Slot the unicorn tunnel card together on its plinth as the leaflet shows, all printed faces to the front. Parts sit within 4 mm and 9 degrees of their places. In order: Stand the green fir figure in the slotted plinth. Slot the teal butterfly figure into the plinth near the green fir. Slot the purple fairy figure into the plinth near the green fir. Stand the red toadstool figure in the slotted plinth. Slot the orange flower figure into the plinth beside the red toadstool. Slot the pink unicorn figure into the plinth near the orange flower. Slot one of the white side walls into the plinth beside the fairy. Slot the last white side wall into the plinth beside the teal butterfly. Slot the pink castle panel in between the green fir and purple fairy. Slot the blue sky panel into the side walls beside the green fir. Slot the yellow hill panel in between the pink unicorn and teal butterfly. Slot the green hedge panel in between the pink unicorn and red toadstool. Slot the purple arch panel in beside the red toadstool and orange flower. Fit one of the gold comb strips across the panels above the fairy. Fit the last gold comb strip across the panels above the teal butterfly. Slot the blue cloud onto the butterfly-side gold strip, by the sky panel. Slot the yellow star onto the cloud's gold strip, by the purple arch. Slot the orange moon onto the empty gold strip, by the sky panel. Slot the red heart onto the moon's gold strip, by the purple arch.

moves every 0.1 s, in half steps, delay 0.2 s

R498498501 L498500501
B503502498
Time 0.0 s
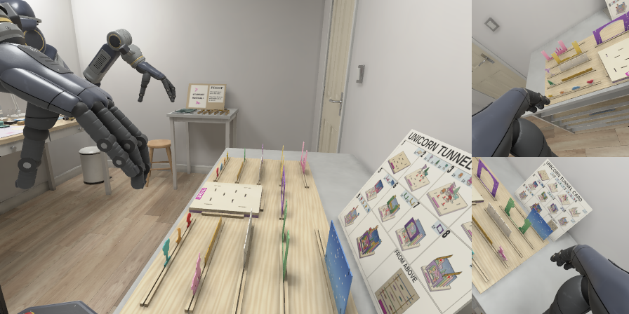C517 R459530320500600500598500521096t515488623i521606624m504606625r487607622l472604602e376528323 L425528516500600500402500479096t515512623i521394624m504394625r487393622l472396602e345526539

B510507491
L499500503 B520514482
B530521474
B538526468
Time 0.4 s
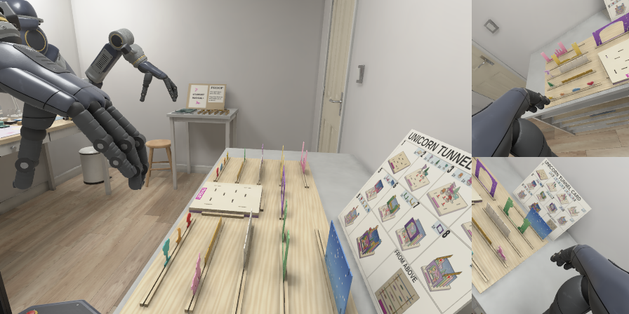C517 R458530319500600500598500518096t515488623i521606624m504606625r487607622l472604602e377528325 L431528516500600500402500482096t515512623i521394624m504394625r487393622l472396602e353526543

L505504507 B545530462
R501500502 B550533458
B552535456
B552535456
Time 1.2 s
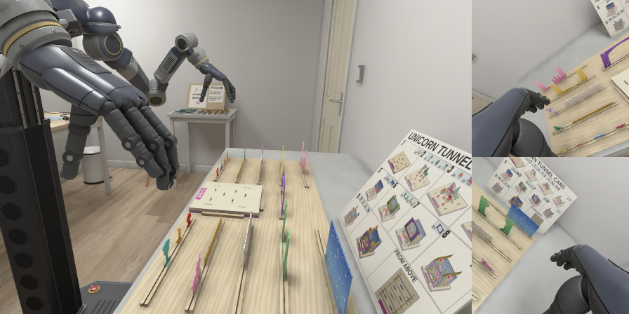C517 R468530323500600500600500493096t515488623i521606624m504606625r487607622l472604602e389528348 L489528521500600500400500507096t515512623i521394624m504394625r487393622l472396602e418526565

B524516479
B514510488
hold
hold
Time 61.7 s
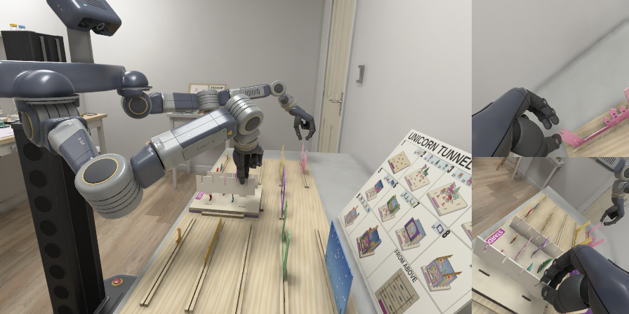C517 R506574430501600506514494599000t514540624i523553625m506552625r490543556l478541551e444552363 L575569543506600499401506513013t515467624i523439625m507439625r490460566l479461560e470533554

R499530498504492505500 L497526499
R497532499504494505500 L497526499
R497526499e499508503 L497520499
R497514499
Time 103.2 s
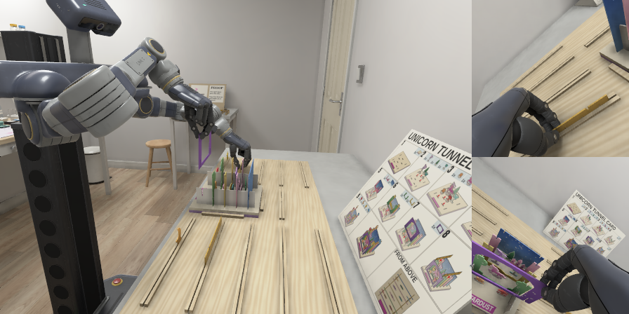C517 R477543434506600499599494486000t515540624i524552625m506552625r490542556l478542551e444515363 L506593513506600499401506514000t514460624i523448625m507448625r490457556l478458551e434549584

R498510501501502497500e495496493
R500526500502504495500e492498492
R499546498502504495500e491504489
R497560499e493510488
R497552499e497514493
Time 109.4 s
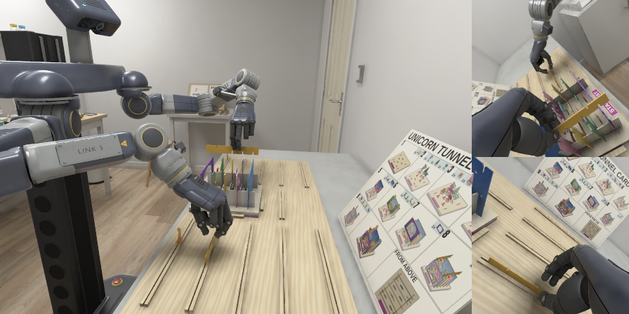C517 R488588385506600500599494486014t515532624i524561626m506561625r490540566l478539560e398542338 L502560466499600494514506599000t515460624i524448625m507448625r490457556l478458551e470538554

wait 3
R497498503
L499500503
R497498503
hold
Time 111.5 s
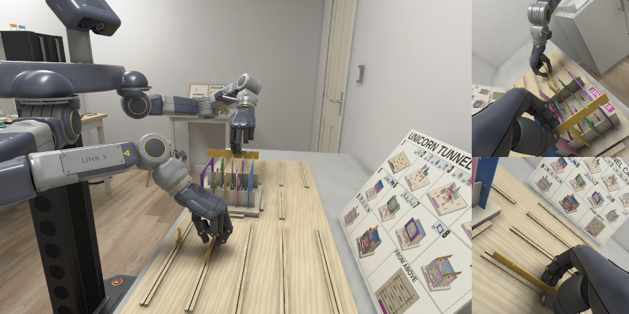C517 R488593386506600499599494486009t515535624i524558626m506559625r490540566l478539560e398545339 L502564466499600493518507598000t515460624i524448625m507448625r490457556l478458551e469540554

Rt500504500i499493499m500495500 L498512501e500500500
Rt500504500m500495500 L498516501
R498500501t500505500i499500500m500495500 L498520501
Rt500504498i499498499m500499499 L499518503
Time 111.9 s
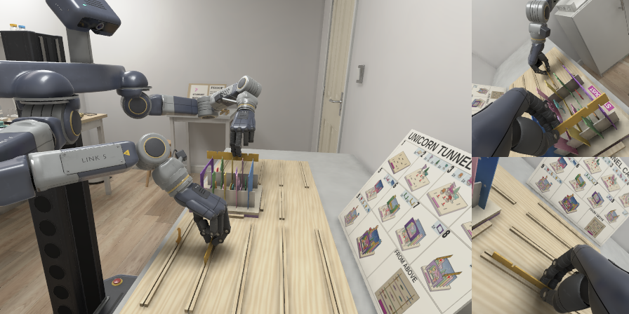C517 R488593386506600499599494486000t515538625i524553626m506553626r490540566l478539560e398545339 L502566466499600493518507598000t515460624i524448625m507448625r490457556l478458551e469541554

Rt501509496i499495498m500498497r500501498l501501498 L499514503
Rt501512495i499493497m500495496r500500497
Rr500500497l501500497
Rm499495498r500500497l500500498
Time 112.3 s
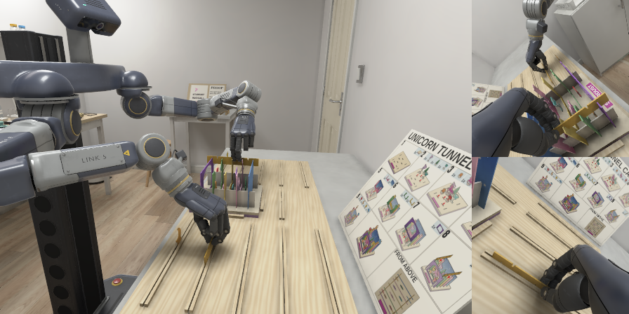C517 R488593386506600499599494486000t515540624i524553625m507553624r490540564l479540558e398545339 L503570466499600493518507598000t515460624i524448625m507448625r490457556l478458551e469543554

Rr500500497l500500498
R498496501r500500497l500500498 L498500501t501492498i499503499m499506497
R498484501 Lt500497499i500501500m500502499
R499472503r500500497l500501498 Lt500501500i500499500m500499500
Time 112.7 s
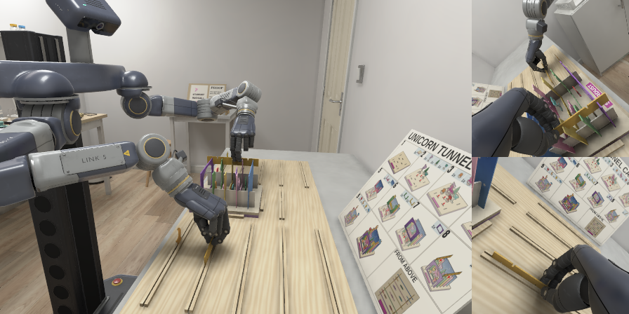C517 R488593386506600499599494486000t515540624i524552625m506553625r490540560l479540555e398545339 L503570466499600493518507598000t515461624i523447625m507448625r490457556l478458551e469543554

R499466503500492500500 Lt500502500i500498500m500498500
R499466503500484500500r500501498l500501498e494474496 Lt500503500i500497500m500497500
R500464504500480500500e494470496 L498496501t500504500i500496500m500496500
R499460509502476499500e492474497 L498490501t500504500i500495500m500493500r500502504l500500503
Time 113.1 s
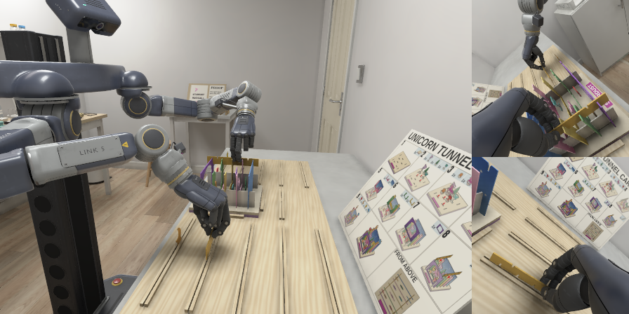C517 R488586386506600499600494492000t515540624i524552625m506553625r491540558l479541553e398541338 L503570466499600493518507598002t515463624i524445625m507446625r490457556l478458551e469543554

R501460513502472499500r499501499l500501499 L498480501500498500500i500495500r500501503l500501503
R503462516500472500500 L496472502500496500500r500502506l501502506
R502466521500472500500 L497474503499494498500r500501504
R503466523500472500500r500501499l500500499 L497482508499490498500l500500503
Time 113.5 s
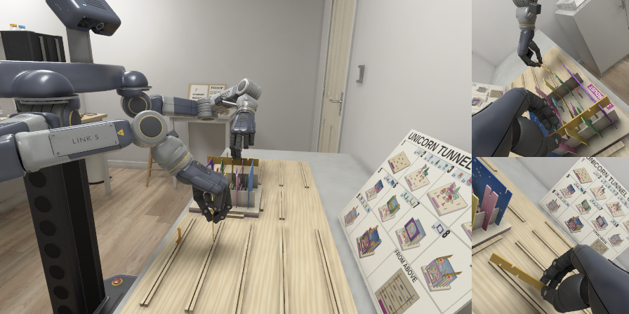C517 R489578388506600501599494512000t515540624i524552625m506553625r490541557l478542552e397536338 L502566466499600493517507598012t515467624i524440625m507439625r490459560l478460555e469541554

R503468523500474500500 L493488518500482500500r500500502l500500502e485490526
R503470527500474500500 L490490528500476500500r500500502e478488535
R503470529500472500500 L487496536500472500500r500500502
R503472529502472499500 L483502542500468500500r500500502l500500501
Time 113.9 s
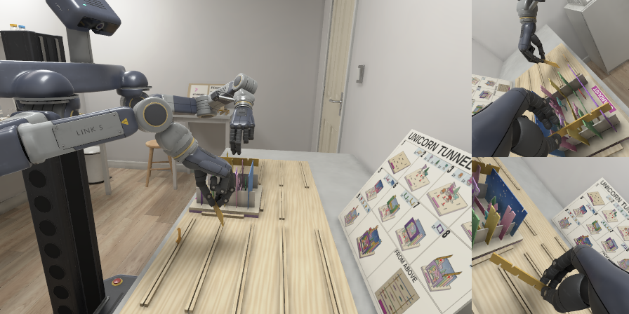C517 R490571394505600502594494533000t515540624i524552625m506553625r490542556l478542551e400534338 L502563469500600493504507600013t515467624i524439625m507439625r490459564l478461559e466539560

R504474531502472499500 L484506544500466500500
R504476531500474500500e530492505 L485510541500464500500
R505478533500474500500 L485512541500464500500e455498543
R505478533500472500500 L483512542500466500500e452494542
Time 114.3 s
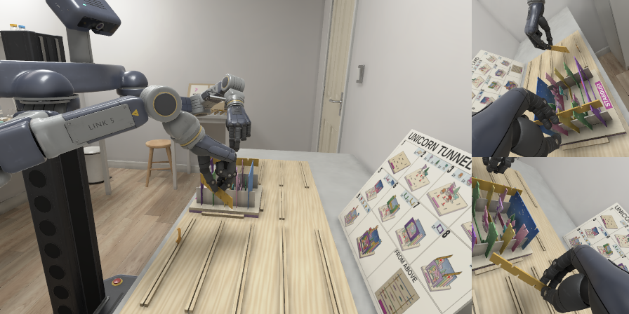C517 R491565400505600503585494552000t515540624i524552625m506553625r490542556l478542551e406534339 L498564478502600494478507597013t515467624i524439625m507439625r490459565l478461559e457540570

R505480533500472500500 L485512541500466500500e452496540
R506480534500474500500 L485516541500466500500e452498535
R506480534500474500500 L484516539500466500500
R506484534500472500500 L486516539500466500500
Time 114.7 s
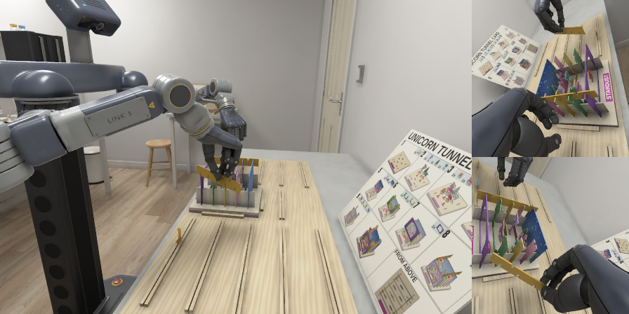C517 R493560409504600504571494571000t515540624i524552625m506553625r490542556l478542551e414533341 L495568489504600494450507586013t515467624i524439625m507439625r490459565l478461559e445539579

R507486536502472499500 L486516539500466500500
R507486536502474499500 L486518539501464502500
R505486537500474500500 L486518539501464502500
R505488537500472500500e542494522 L485518537500466500500e459494517
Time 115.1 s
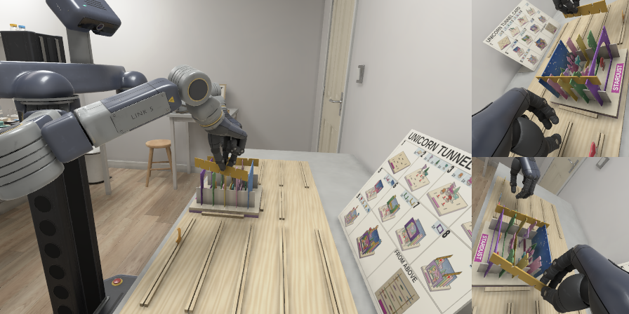C517 R495557417503600506554494584000t515540624i524552625m506553625r490542556l478542551e423534345 L492572497504600495428506569013t515467624i524439625m507439625r490459566l478461559e435539585

R505492537500472500500 L485520537500466500500
R505496537500474500500 L485520537502466499500
R507498538500474500500 L485522537502466499500
R507500536500474500500 L487524536500466500500
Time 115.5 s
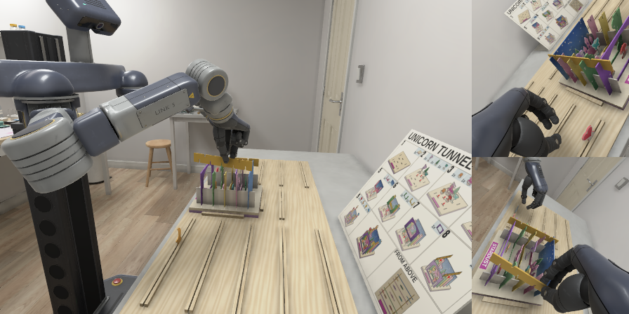C517 R496556424502600506537494593000t515540624i524552625m506553625r490542556l478542551e432533350 L490576505506600497414507551013t515467624i524439625m507439625r490459566l478461559e426539588

R504506531499476498500 L487524536501464502500
R503512523499480498500 L485524532501466502500e484506503
R501512513502486499500 L489522524502472499500e490506502
R498512505502490499500 L492520516502478499500e499512498
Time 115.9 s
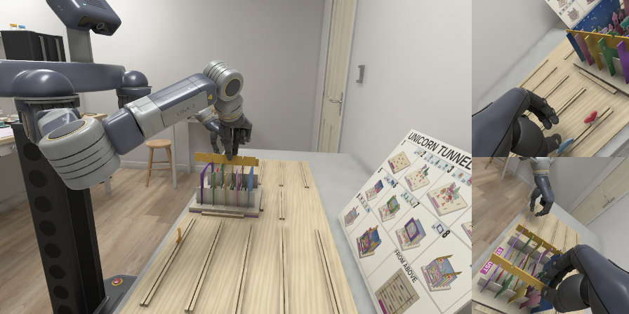C517 R497557431501600506520494598000t515540624i524552625m506553625r490542556l478542551e440535356 L487582513506600498404506526013t515467624i524439625m507439625r490459566l478461559e420542589

R498512501500494500500 L495514509500486500500e503508497
R498510501 L497506503500492500500
R498506501
hold
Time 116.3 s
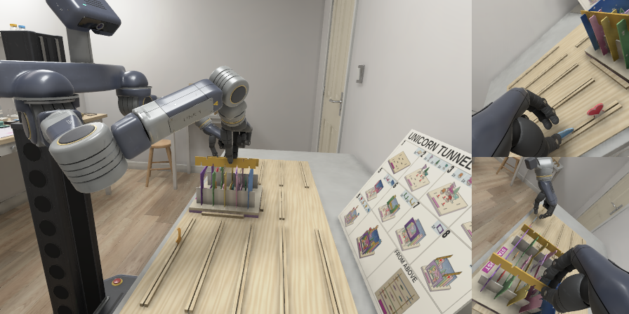C517 R498560432501600506515494599000t515540624i524552625m506553625r490542556l478542551e441537357 L486585515506600499401506514013t515467624i524439625m507439625r490459566l478461559e420543589

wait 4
R498500496 L499500498
hold
hold
hold
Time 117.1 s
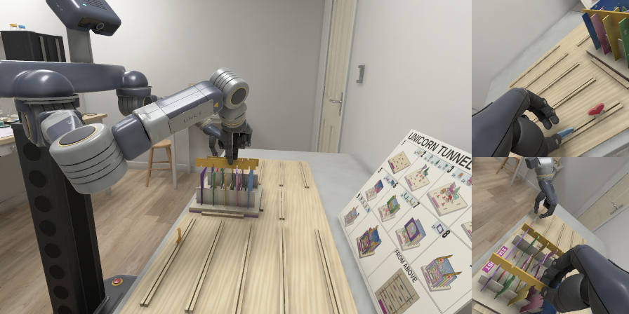C517 R498561432501600506515494599000t515540624i524552625m506553625r490542556l478542551e441537357 L486585515506600499401506514013t515467624i524439625m507439625r490459566l478461559e420543589

R497504499e500496500 L497514499
R497510499498504501500 L498530501
R497512499 L500530500
R497510499 L498522501
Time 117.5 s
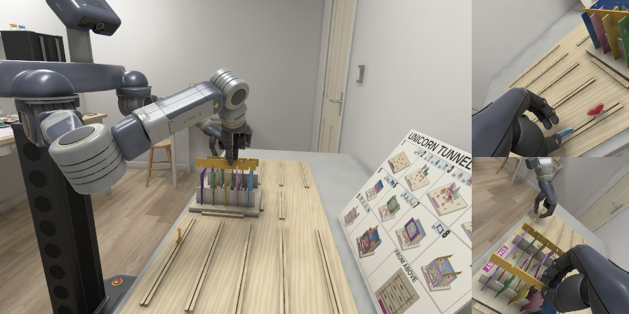C517 R498562432501600506516494599000t515540624i524552625m506553625r490542556l478542551e440537356 L486589515506600499401506514013t515467624i524439625m507439625r490459566l478461559e419545589

R497506499 L497510499
R497502499499500498500
hold
hold
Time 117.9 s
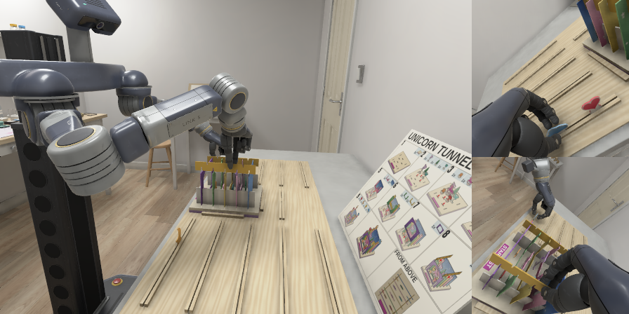C517 R497563431501600505517495598000t515540624i524552625m506553625r490542556l478542551e440538356 L487592515506600499401506514013t515467624i524439625m507439625r490459566l478461559e419548589

Lt500497500i500503500m499505500
R498502501 Lt500496500i500504500
R498506501 Lt500496500i500504500m500506500
R497512499 Lt500496500i500504500m500505500
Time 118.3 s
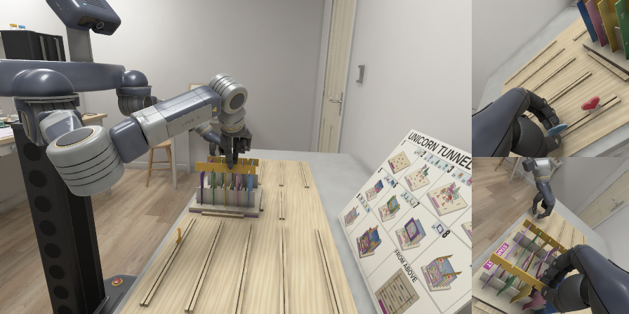C517 R498564431501600505517495598000t515540624i524552625m506553625r490542556l478542551e440538356 L486592515506600499401506514008t515465624i524441625m506443626r490459566l478461559e419548589

R497518499 Lt500496500i500504500m500505499
R497522499 Lt500496500i500505500
R497518499 Lt500501500i500505500m500501499
R499512498 Lt501496498i499501499m500503498
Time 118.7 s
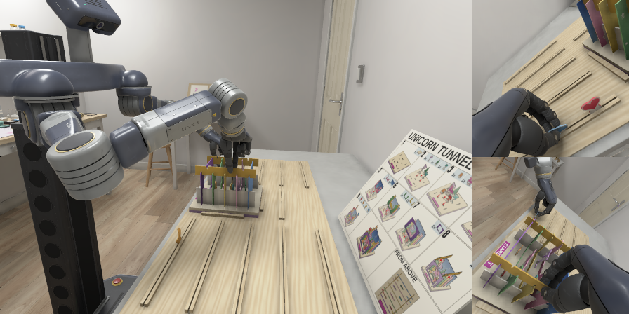C517 R497568431501600505517495598000t515540624i524552625m506553625r490542556l478542551e439540356 L487592515506600499401506514000t515461625i524446625m506447626r490459566l478461559e419548589

R497506499 Lt501490496i499502498m500505497r500500498l501500498
R497502499 Lt501486495i499503497m499506497r500500497
Lt501488496i499504498r500500497l501500497
Lr500500497
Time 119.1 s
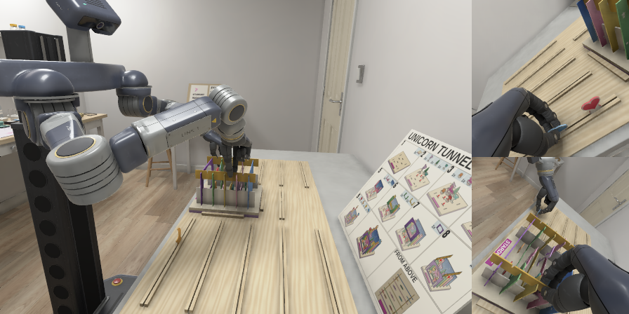C517 R497570431501600505517495598000t515540624i524552625m506553625r490542556l478542551e439541356 L487592515506600499401506514000t515460624i524447624m506447625r490459563l479460558e419548589

Rt501508497i498495498m500497498r500501500 Lm500507497r500500497l501500498
Rt500503499i499498499m500499499r500501500 L498488501r500500497l500500498
Rt500499500i500501500m500501500r500499500 L498476501
Rt500498500i501502500m500502500r500499500 L498464496r500499497l500500498
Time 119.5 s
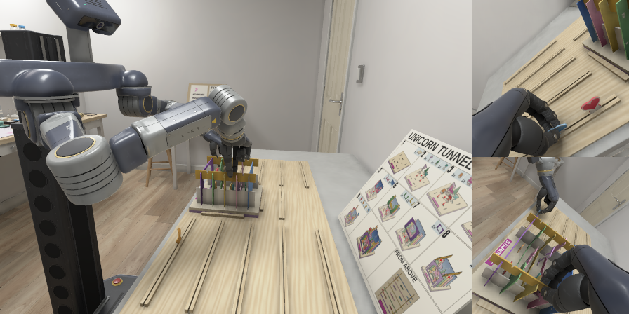C517 R498570431501600505517495598000t515539624i524553625m506554625r490543556l478542551e439542356 L487590515506600499401506514000t515460624i523447625m507448625r490460560l479460555e419547589

Rt500497500i500503500m500503500 L499456492
R497496499t500496500i500504500m500504500 L501450482m499506497l500499498e539466494
R498490501t500496500i500506500m500505500r500499504l501498504e502490499 L505448470r499499498l500499498e557460487
R499480498t500497500l500499503e502484499 L509450459e568462482
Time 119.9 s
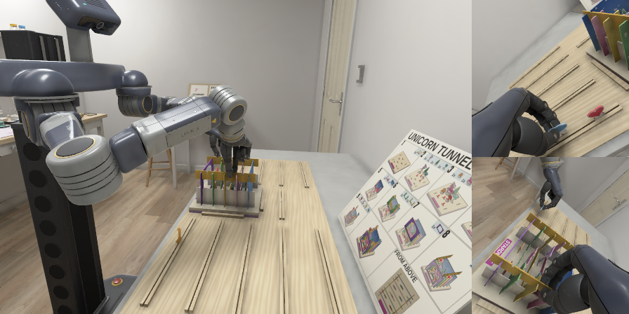C517 R497569431501600505517495598007t515535624i524557625m506558625r490542556l478542551e439541356 L487580512506600499401506514000t515460624i523447625m506448625r490459557l479460552e423541589

R499472498501504502500r500499507l501498505e502482499 L511454454
R497474497503506501500l500499503 L509460449r500499499l500499499
R492482492505510502500t500499500r500500504 L510464446
R488488481506516504500r500500502l500500502 L511468443
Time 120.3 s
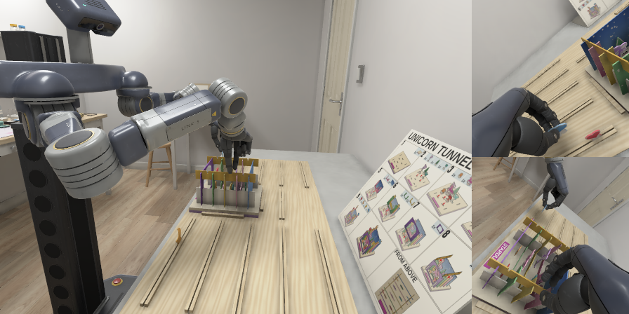C517 R497565431501600506519494598012t515534624i524560625m506560625r490540563l478539556e439538355 L489572503506600499401506514000t515460624i523447625m506448625r490458556l478459551e439533583

R481490471509522505500r500500502 L511470443
R476496464509528507500l501500502 L512472441e562466450
R474502459512530508500 L512474441e556468448
R473506457512532508500l500500501 L512476441e552472443
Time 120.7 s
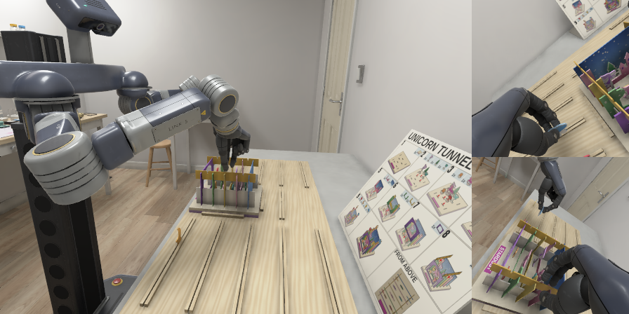C517 R494563426498599512535490593013t515533624i524561625m506560625r490540566l478539558e431540350 L492565491506600499401506514000t515460624i523447625m506448625r490457555l478458551e454527573

R473508457513532510500l500500501 L512478441
R474510459513532510500 L511480439
R475512461512532508500e435520480 L511482439
R474514459510532509500e431516481 L512482441
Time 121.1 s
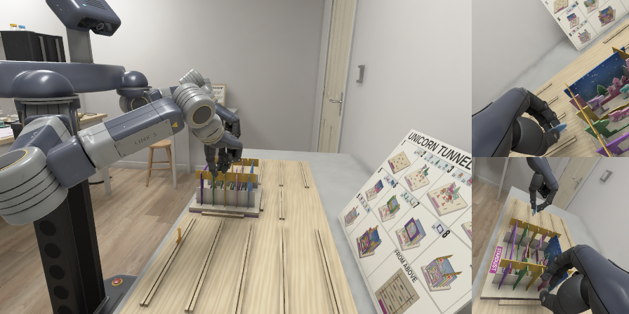C517 R488565416496597523558484580013t515533624i524561625m506560625r490540566l479539559e417545343 L495560477506600499401506514000t515460624i523447625m506448625r490457555l478458551e465521560

R474516459512532508500e432520487 L512484441
R475516461512532508500 L511486439
R473516461510532509500 L511486439
R473516461510532509500 L514488440e519488438
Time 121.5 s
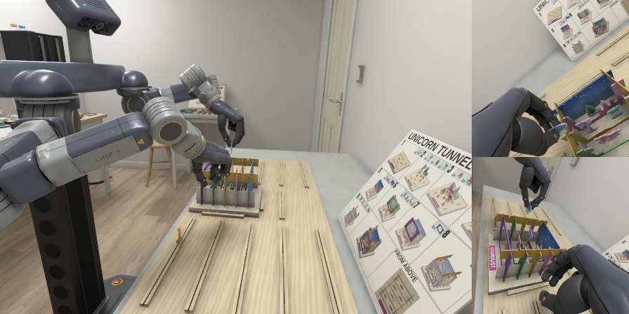C517 R483568407497594533577482561013t515533624i524561625m506560625r490540566l479539559e401550340 L498557463506600499401506514000t515460624i523447625m506448625r490457555l478458551e472517546

R473518461513532510500 L514488440e516486439
R476518463513532510500 L513490438e514492440
R476518463512532508500 L511494439t500490496e511496439
R476520463510532509500 L511496439e509498438
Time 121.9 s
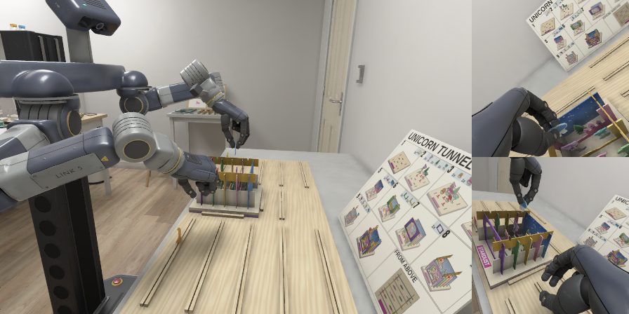C517 R477573398500590543592483535013t515533624i524561625m506560625r490540566l479539559e386555341 L502554447506600500401506514000t515460624i523447625m506448625r490457555l478458551e476515531

R474520463510532509500 L514498440e507500439
R475520465512532508500 L513504443
R475524465512532508500 L510510450
R475526465510532509500e444508521 L506512467
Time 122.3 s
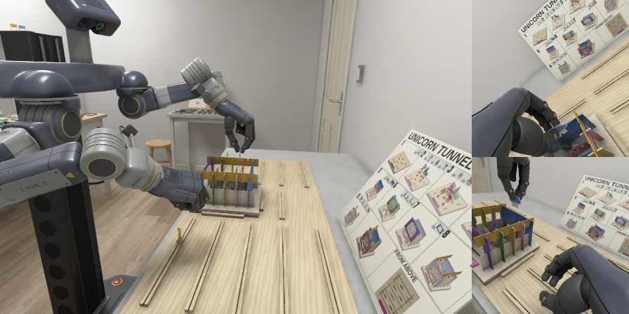C517 R473577390505587550598487513013t515533624i524561625m506560625r490540566l479539559e372559344 L505555435506600500401506514000t515460623i523447625m506448625r490457555l478458551e477515518

R476524469510532509500 L503510486
R481522475509526507500 L501508497
R487520484507520506500 L498506501
R492514492504512505500 L498506501
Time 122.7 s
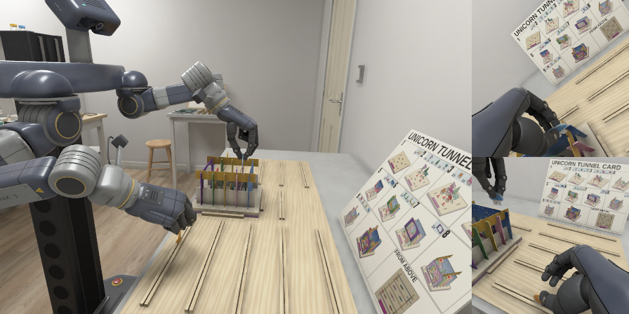C517 R468583383513582555599493487013t515533624i524561625m506560625r490540566l479539559e360561350 L506557430506600499401506514000t515460623i523447625m506448625r490457555l478458551e478516513

R497506497501506502500 L498508501
hold
hold
hold
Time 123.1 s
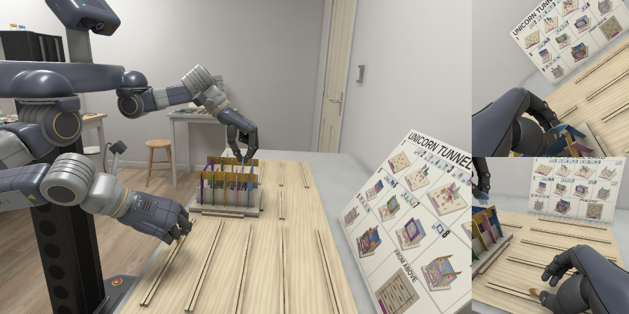C517 R468584382514582556598495482013t515533624i524561625m506560625r490540566l479539559e358562351 L506559430506600499401506514000t515460623i523447625m506448625r490457555l478458551e478517513

hold
hold
R498500505 L498498505
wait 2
R499498503 L499498503
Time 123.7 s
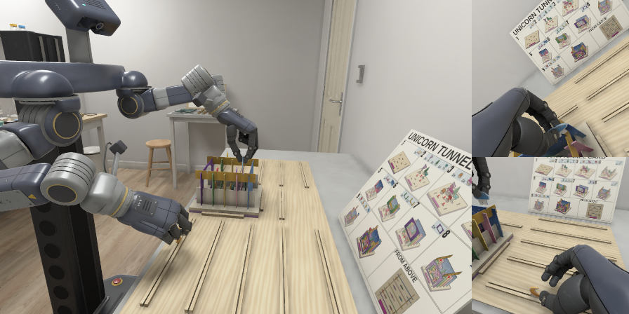C517 R467585382514582556598495482013t515533624i524561625m506560625r490540566l479539559e358562351 L506559430506600499401506514000t515460623i523447625m506448625r490457555l478458551e478517513

hold
R500500504 L499500503500502500500
R500516515 L499504503503510497500
R501534528 L498510501504516494500
R501532528 L498510501503510497500
R500524522500500500500e503506503 L499508503
